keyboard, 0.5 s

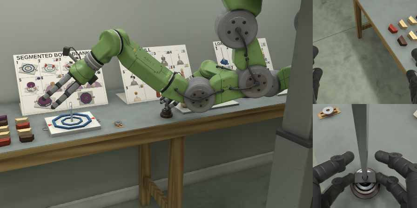R 50 546 1519, -76 64 1, 0 0 100, 28, tips 18 -22 146, 18 22 147, -18 22 147, -18 -22 146. L -312 348 1041, -74 67 2, 3 0 100, 126, tips 18 74 147, 18 -74 147, -18 -74 147, -18 74 147. Base. Camera 603, 1 34 94, 100 -2 0

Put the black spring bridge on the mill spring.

R> r1 z15 thumb 0 -8 0 index 0 8 0 middle 0 10 0 ring 0 -9 2
